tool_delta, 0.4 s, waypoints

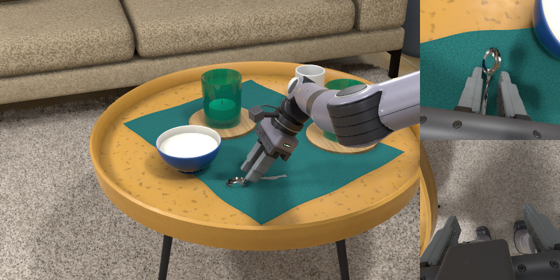R 639 564 1256, 0 100 0, 97 0 24, 94. L 64 686 1044, -55 83 -9, -25 -7 97, 24. Camera 1135, -2 50 87, 100 4 0

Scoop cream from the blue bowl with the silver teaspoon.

R500500500 L515500509500522501500
